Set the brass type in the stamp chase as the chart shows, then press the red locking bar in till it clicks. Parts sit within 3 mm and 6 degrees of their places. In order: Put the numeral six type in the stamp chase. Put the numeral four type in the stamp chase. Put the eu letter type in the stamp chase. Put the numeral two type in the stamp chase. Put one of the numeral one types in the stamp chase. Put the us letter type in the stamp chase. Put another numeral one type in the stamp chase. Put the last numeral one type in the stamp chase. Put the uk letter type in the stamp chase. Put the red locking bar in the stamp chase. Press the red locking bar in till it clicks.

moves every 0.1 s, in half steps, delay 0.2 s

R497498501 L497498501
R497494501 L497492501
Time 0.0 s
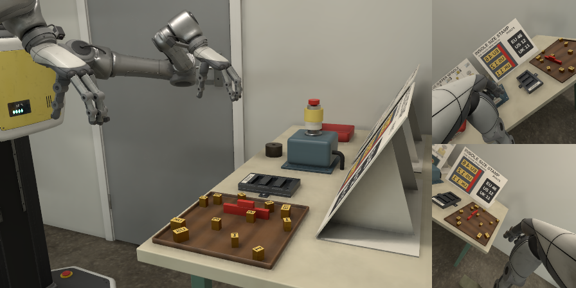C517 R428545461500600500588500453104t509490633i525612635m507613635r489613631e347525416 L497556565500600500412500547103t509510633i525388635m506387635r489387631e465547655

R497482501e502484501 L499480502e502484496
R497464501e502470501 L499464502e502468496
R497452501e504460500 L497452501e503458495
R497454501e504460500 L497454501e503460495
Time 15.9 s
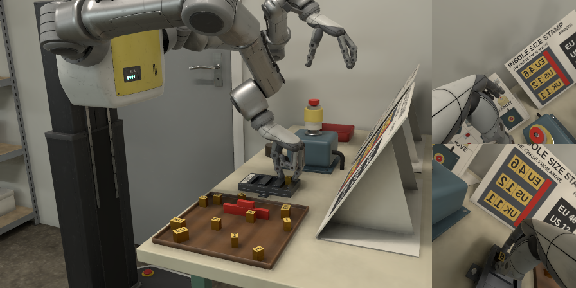C517 R544602515500600500588500452008t516533634i517568636m507547580r489543571e496493468 L580535563500600500412500547103t509510633i525388635m506387635r489387631e548526653

Rt500502499i500495498
Rt500507498i501490497m500500498r500501499
Rt501512496i503484495m500500496r500500497
Rt501514496i503484495r500500497
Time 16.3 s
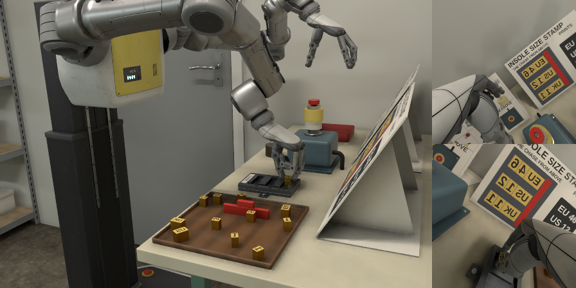C517 R544602515500600500588500452005t516535634i517566636m507547580r489543571e496493468 L580535562500600500412500547103t509510633i525388635m506387635r489387631e548526653

Rt501514496m500500497r500500497
Rt501514496m500500497r500500497
Rt501513496m500500497r500500497
R497498501t501513496m500500497r500500497
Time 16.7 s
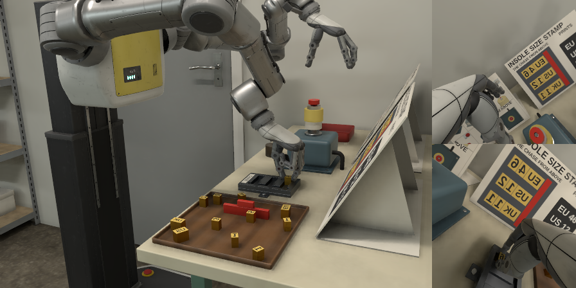C517 R544602515500600500588500452004t516536634i517565636m507547576r489544567e496493468 L580535562500600500412500547103t509510633i525388635m506387635r489387631e548526653

R498498504t501513496m500500497r500501497
R500498504t501513496m500500497r500501497
R501498507t501513496m500500497
Rt501513496m500500497r500501498
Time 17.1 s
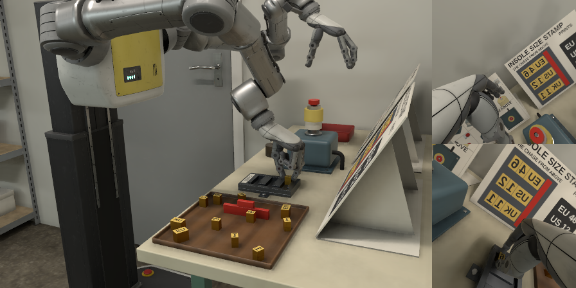C517 R544602515500600500588500452004t516536634i517565636m507547572r489544563e496493468 L580535562500600500412500547103t509510633i525388635m506387635r489387631e548526653

Rt501513496m500501497
Rt501513496r499502499
Rt501513496
Rt501513496
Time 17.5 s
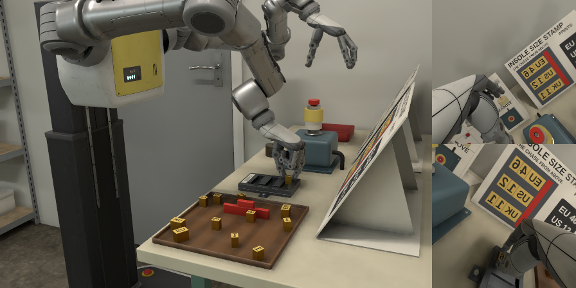C517 R544602516500600500588500452005t516536634i517565636m507548568r489547560e496493469 L580535562500600500412500547103t509510633i525388635m506387635r489387631e548526653

Rt501507498i501492498
Rt500499500i500499500r501499500
R497500501i500501500
hold
R498496499t500499500i500501500
R498486499
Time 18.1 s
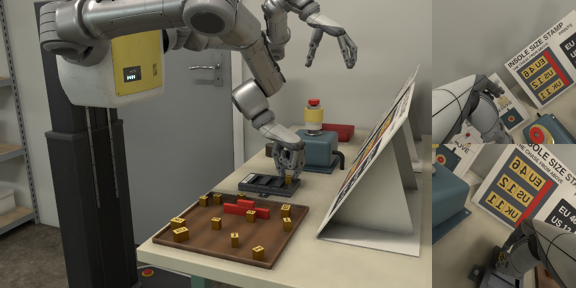C517 R544602516500600500588500452007t516535634i517567636m507548568r489546560e496493469 L580535563500600500412500547103t509510633i525388635m506387635r489387631e548526653

R498476499t500496500i500504500
R496468498
R486466492500506500500t500498500i500502499m500500502r500499504
R472466480500514500500t499498500i499502499m500498508r500499506
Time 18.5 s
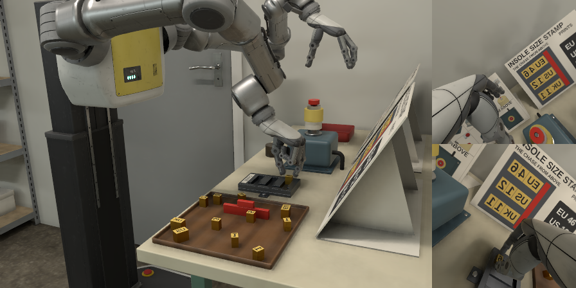C517 R544599516500600500588500452011t516532634i517570636m507548568r489546560e496491469 L580535563500600500412500547103t509510633i525388635m506387635r489387631e548526653

R451474464500524500500m500499509r500499506
R425486445500536500500m500499507r500499506
R406496430500546500500m499500505r500499505e478494461
R398502424499552502500m499500502e476502457
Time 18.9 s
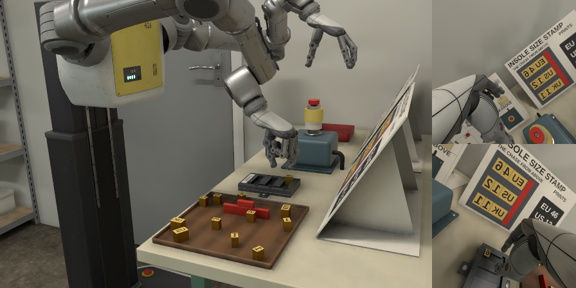C517 R534592508501600500578500437014t515530634i516573635m507547577r490544568e492485463 L580535563500600500412500547103t509510633i525388635m506387635r489387631e548526653

R403506427499550502500m500501502e476510457
R417510439499542502500
R438510455499530502500
R463512475499518502500
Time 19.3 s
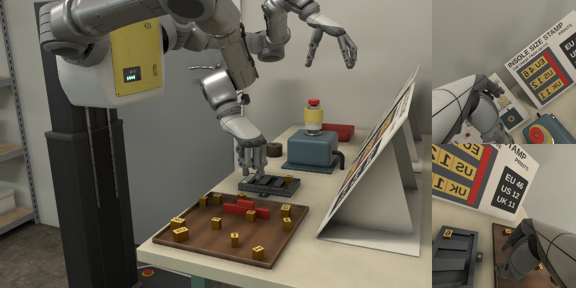C517 R516593495501600501554500416014t515530634i516573635m507547579r490544571e488486456 L580535562500600500412500547103t509510633i525388635m506387635r489387631e548526653

R483510489499510502500
R493508496
hold
hold
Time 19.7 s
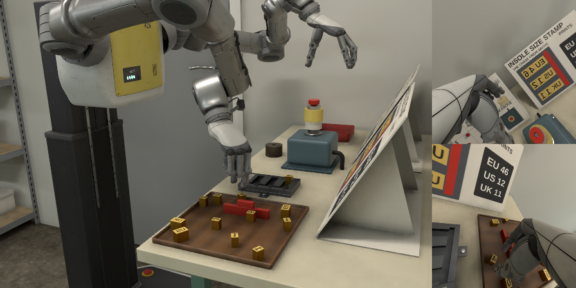C517 R509595490501600500543500410014t515530634i516573635m507547580r490544571e485488451 L580535563500600500412500547103t509510633i525388635m506387635r489387631e548526653

hold
R501506498i500499500
R504514500
R504522500
R503526499
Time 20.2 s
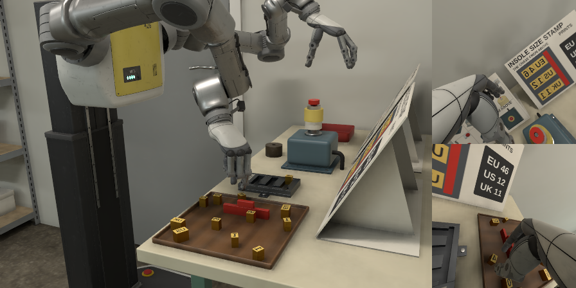C517 R510596490500600500543500410014t515530634i516573635m507547580r490544571e485489451 L580535562500600500412500547103t509510633i525388635m506387635r489387631e548526653

R501524498
R498518499t501502500i500499500
R498510499t501505500i500496500
R498504499t501505500i500496500
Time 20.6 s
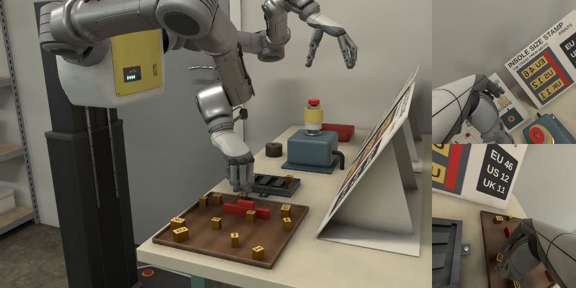C517 R511602490500600500543500410014t515530634i517572635m507547580r490544571e487494452 L580535562500600500412500547103t509510633i525388635m506387635r489387631e548526653

Rt501505500i500495500
Rt501504500i500495500
Rt501504500i501495500
R497496501t500503499i500496499
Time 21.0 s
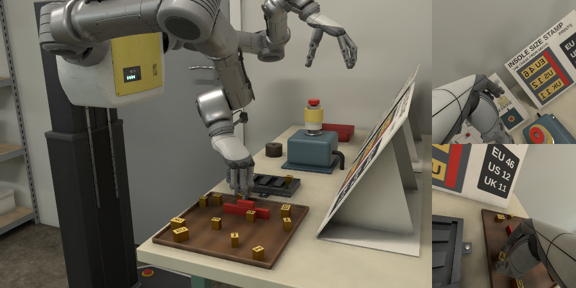C517 R511604490500600500543500410007t516535634i517568635m507547580r490544571e487495452 L580535562500600500412500547103t509510633i525388635m506387635r489387631e548526653

R497488501t500509497i501492497m500500498r500500498
R496480498t501514495i502487495m500500496r500500497
R496466498t501514495r500500497
R499456502500498500500t501514496i502486496m500500497r500500497
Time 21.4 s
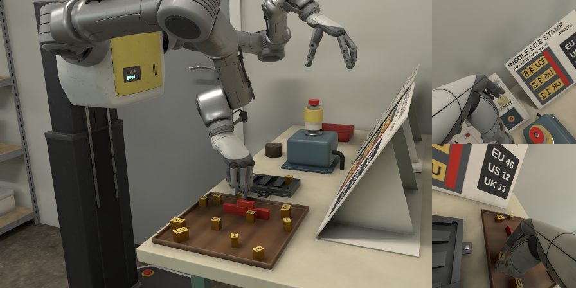C517 R511603490500600500543500410005t516536634i517566636m507547579r490544570e487494452 L580535562500600500412500547103t509510633i525388635m506387635r489387631e548526653

R506456506500494500500t501514496m500500497r500500497
R518462512500490500500t501514496m500500497r500500497
R538474527500478500500t501514495m500500497r500500497
R557488542500466500500t501514495m500500497r500501497
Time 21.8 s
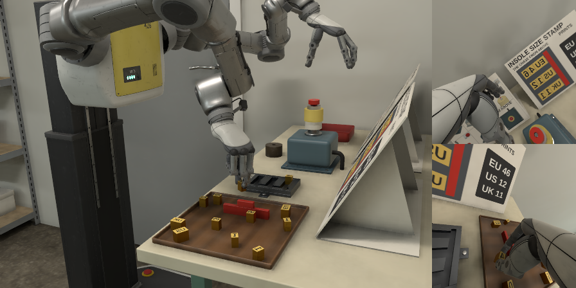C517 R512594490500600500545500411004t516537634i517566635m507548575r490544566e485488452 L580535562500600500412500547103t509510633i525388635m506387635r489387631e548526653

R572494551500456500500t501514496m500500497r500501497
R581496556500452500500t501513496m500500497
R579502557501452498500t501513496m500500497r499501498
R572508551501456498500t501514496m500501498
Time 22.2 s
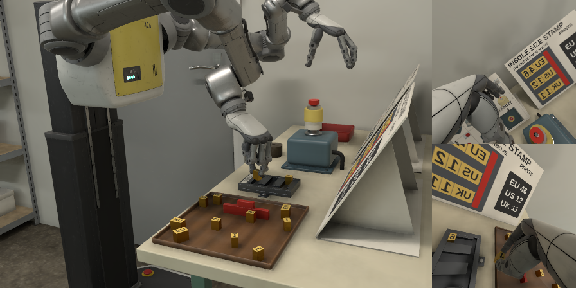C517 R524591499499600500565500424004t516537634i517566636m507548571r490545562e488484457 L580535563500600500412500547103t509510633i525388635m506387635r489387631e548526653

R554514539501466498500t501514496r500502499e516514525
R535518524502478496500t501514496e513516518
R517522511502488496500t501514496r500501500
R503522504t501514496
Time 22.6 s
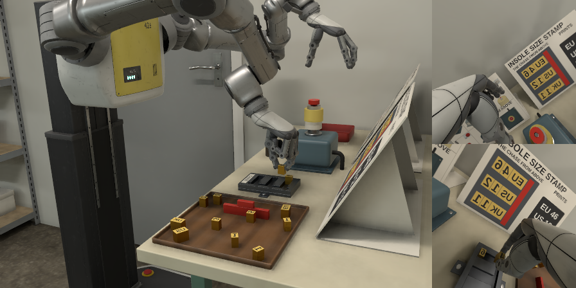C517 R540593510499600499585500448004t516537634i517566636m507549568r489546560e492485464 L580535563500600500412500547103t509510633i525388635m506387635r489387631e548526653

R497518501t501514495
R498510499t501514495
R498504499t501513496
Rt501513496
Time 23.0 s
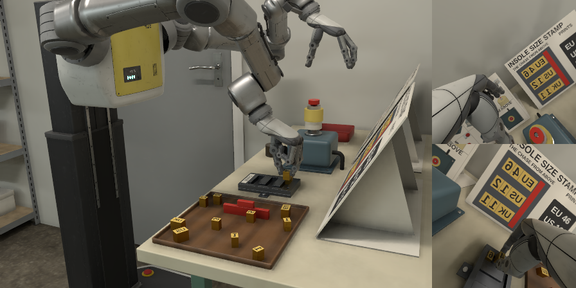C517 R542598511500600500588500452004t516537634i517566636m507549568r489547560e494489465 L580535562500600500412500547103t509510633i525388635m506387635r489387631e548526653

Rt501513496
Rt501513496
R496498498502500501500t500513496
R499500497504500509500t500513496
R500502496507498515500t500513496
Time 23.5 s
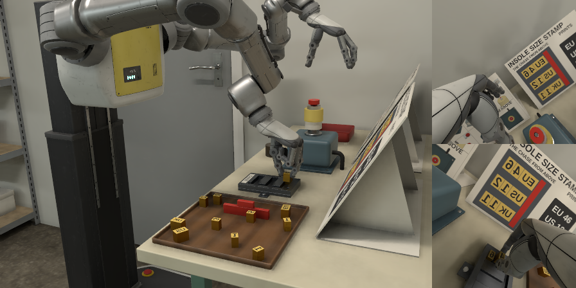C517 R542599511500600500588500452004t516537634i517566636m507549568r489547560e494489465 L580535563500600500412500547103t509510633i525388635m506387635r489387631e548526653

R499504497506498510500t500513496
R498504499t500513496
R500502500t500513496
R501502498499500497500t500513496
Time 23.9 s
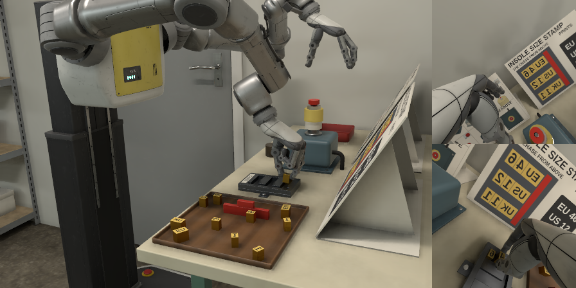C517 R542600511493600503588508453004t516537634i517566636m507549568r489547560e493490463 L580535562500600500412500547103t509510633i525388635m506387635r489387631e548526653

R497504501497500494500t500513496
R494504503496500491500t500513496i502486495
R496504507496500491500t500514496
R498506508496500491500t500514496
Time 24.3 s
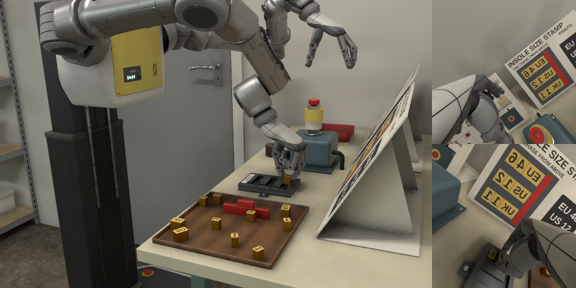C517 R543601511495600502588506453004t516537634i517566636m507549568r489547560e493491464 L580535563500600500412500547103t509510633i525388635m506387635r489387631e548526653

Rt500514495
R496500503t500514495
Rt500514495
Rt500514496
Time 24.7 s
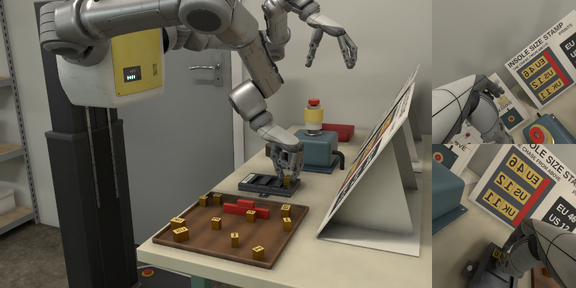C517 R543602512500600500588500453005t516537634i517565635m507549568r489547560e495492466 L580535563500600500412500547103t509510633i525388635m506387635r489387631e548526653

Rt500510497i502489497
Rt500503499i501496499
R498500499t500499500i500501500
hold
R497498501i500501500
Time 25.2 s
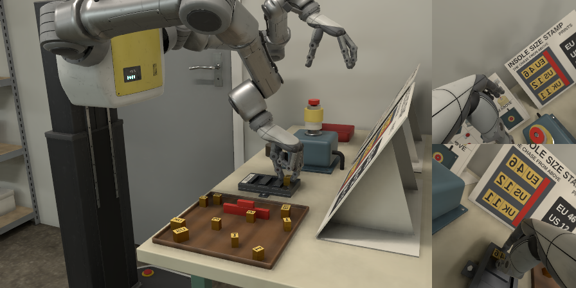C517 R543602512500600500588500453006t516536634i517566636m507549568r489547560e495492466 L580535562500600500412500547103t509510633i525388635m506387635r489387631e548526653

R497490501t500500499
R498482499t500497500i500503500
R497472496i499503500
R494466494i500501500m500500502r500499503
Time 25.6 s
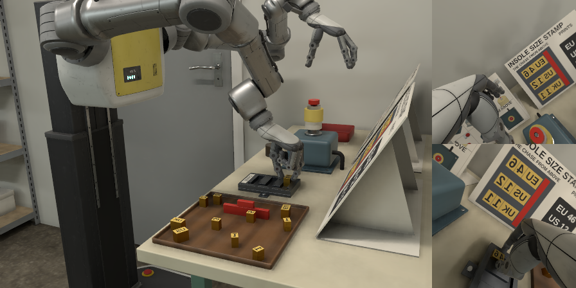C517 R543601513500600500588500453008t516535634i517568636m507549568r489547560e495492466 L580535563500600500412500547103t509510633i525388635m506387635r489387631e548526653

R492464477500498500500t500497500i500502500m499501504r500499505
R490468456500496500500m499499506r500499506
R483480422502494501500t500498500m500498508r500499506
R477490392502492501500r500499505
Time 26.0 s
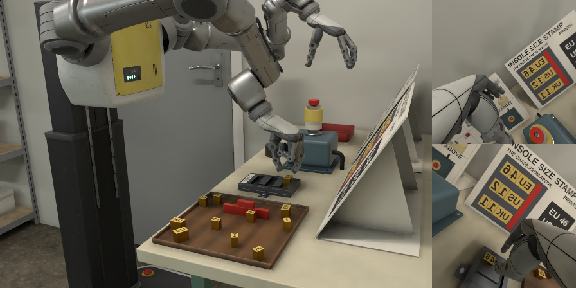C517 R542594509501600500589499454013t515531634i517571636m507549571r489546564e493486464 L580535563500600500412500547103t509510633i525388635m506387635r489387631e548526653

R471498373500492500500t500499500m500499504r500498504e433480418
R471502370500492500500m500500502e429484422
R474506388500492500500m500500502e437492436
R479508409500494500500
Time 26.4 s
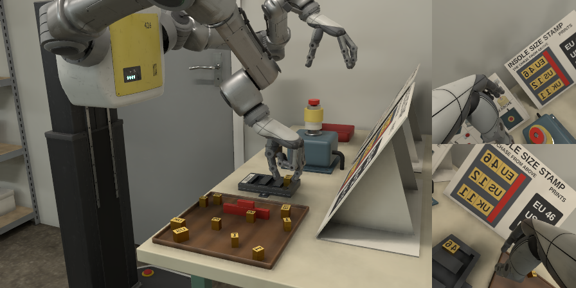C517 R537593485500600500591500459014t515530634i517572636m507546578r489544571e480481448 L580535562500600500412500547103t509510633i525388635m506387635r489387631e548526653

R486510442
R493510471
R497506489
R498504499
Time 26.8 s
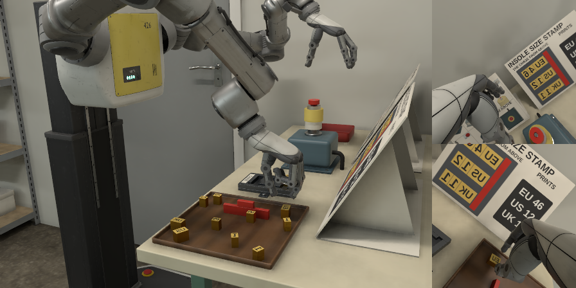C517 R534595468500600500593500463014t515529634i517572636m507547580r489543571e469479436 L580535562500600500412500547103t509510633i525388635m506387635r489387631e548526653

R497502501500498500500
hold
hold
R497498501
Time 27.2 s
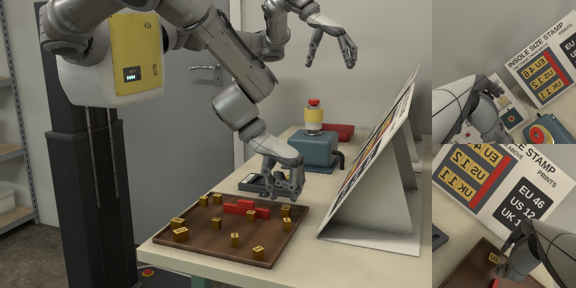C517 R534596467500600500593500464014t515529634i517572636m507547580r489543571e468480436 L580535562500600500412500547103t509510633i525388635m506387635r489387631e548526653

hold
R501506503
R503514504
R503522504
R501526503
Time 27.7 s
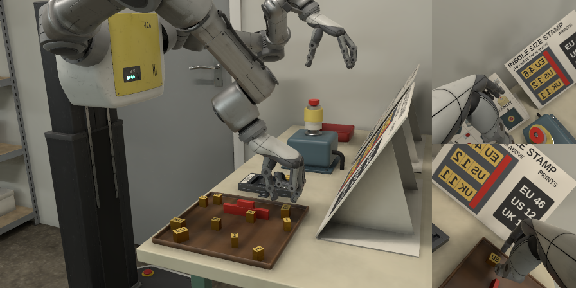C517 R534597468500600500593500464014t515529634i517572636m507547580r489543571e469481436 L580535562500600500412500547103t509510633i525388635m506387635r489387631e548526653

R499522502
R497518501t500501500i499498500
R497510501t501504500i500494500
hold
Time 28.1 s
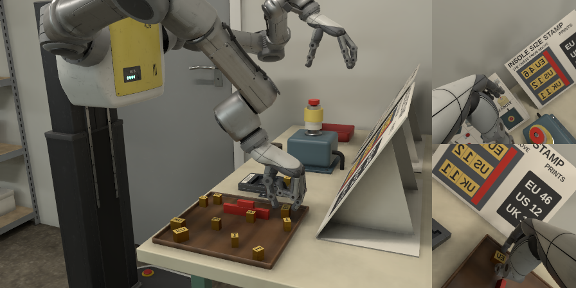C517 R535602468500600500593500464014t515529634i517572636m507547580r489543571e471486436 L580535562500600500412500547103t509510633i525388635m506387635r489387631e548526653

R498500499t501504500i501493499
Rt500503500i500499499
Rt501503501
R497498501t500501499i500496499
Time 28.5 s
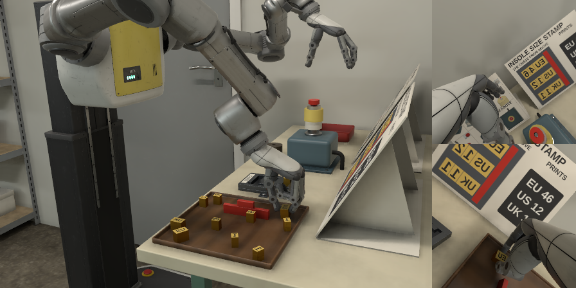C517 R535603468500600500593500463007t516534634i517566635m507547580r489543571e471487436 L580535562500600500412500547103t509510633i525388635m506387635r489387631e548526653

R497488501t500506498i501490498m500500498r500500498
R497478501t501511496i503485496m500500496r500500497
R498464499t501513496r500500497
R497456501t501514496i502487496m500500497r500500497
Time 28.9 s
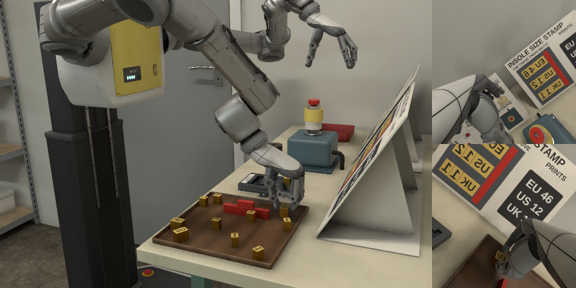C517 R535602468500600500593500463005t516534634i517564635m507547579r489543570e471487436 L580535562500600500412500547103t509510633i525388635m506387635r489387631e548526653

R499456511t501514496m500500497r500500497
R501460523500502500500t501514496m500500497r500500497e510470519
R504472548500506500500t501514496m500500497r500501497
R508486573500508500500t501514496m500500497r500501497
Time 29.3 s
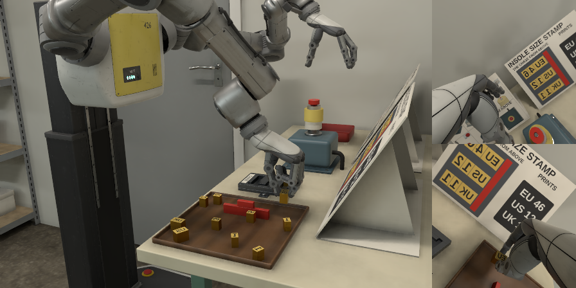C517 R535594470500600500593500463005t516535634i517564635m507547574r489543566e469480436 L580535562500600500412500547103t509510633i525388635m506387635r489387631e548526653

R511494593499508502500t501514496m500500497r500501497
R511498602499508502500t501514496m500500497
R512504600500510500500t501513496m500501497r500501498
R509510592501508498500t501513496r500502499e555522566
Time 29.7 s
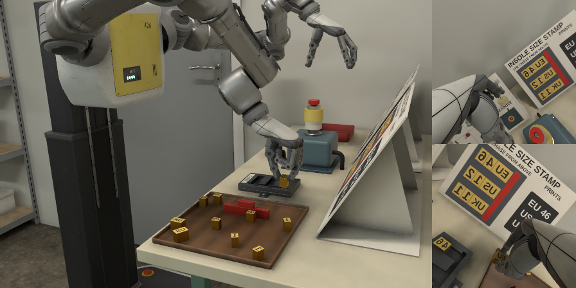C517 R537591487500600500591500458005t516535634i517564635m507547570r489545562e477479445 L580535562500600500412500547103t509510633i525388635m506387635r489387631e548526653

R506514569500506500500t501513496
R503518545t501513496m500501499
R500522521501502498500t501513496
R497522505t501513496
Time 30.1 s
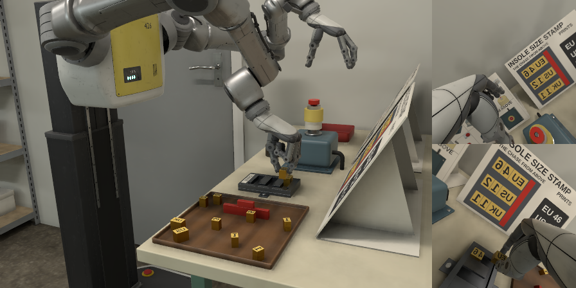C517 R540594505499600500588500453005t516535634i517564635m507548568r489546561e489483459 L580535563500600500412500547103t509510633i525388635m506387635r489387631e548526653

R496516500t501513496
R497510501t501513496
R498504499t501513496
Rt501513496
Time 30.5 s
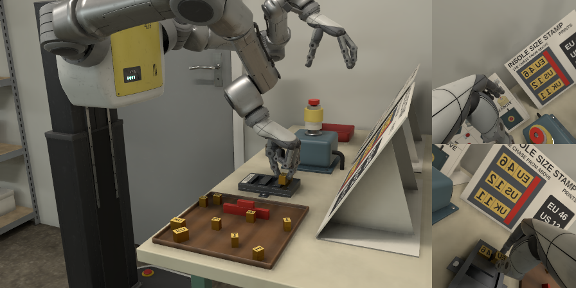C517 R540598507500600500588500452006t516535634i517564635m507549567r489547561e492488461 L580535562500600500412500547103t509510633i525388635m506387635r489387631e548526653

Rt501514496
Rt501514496
R498498499499500502500t501513496
R501500498504502509500t501513496
R505502496507504515500t501513496
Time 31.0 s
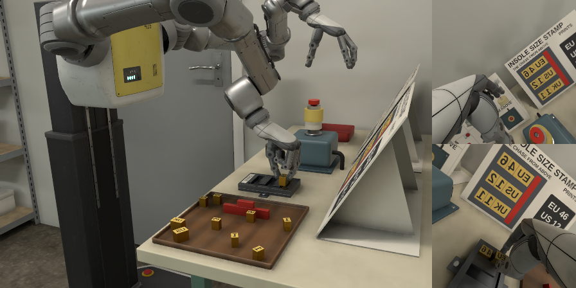C517 R540599506500600500588500452005t516535634i517564635m507549567r489547561e492488461 L580535562500600500412500547103t509510633i525388635m506387635r489387631e548526653

R505502496t501513496
R501502498t501513496
R498502499t501513496
R498502499499500497500t501513496
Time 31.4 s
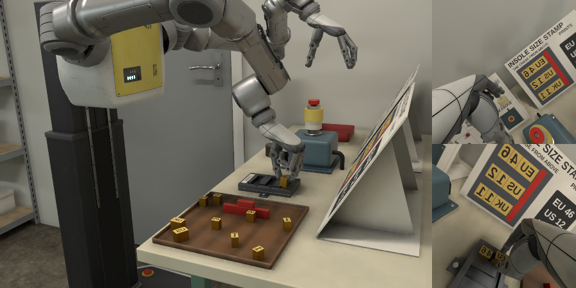C517 R541600506493600503587508451006t516535634i517564635m507549567r489547561e491488460 L580535562500600500412500547103t509510633i525388635m506387635r489387631e548526653

R497502501497500494500t501513496
R495504504496500491500t501514496
R496506507496500491500
R498506508498500492500
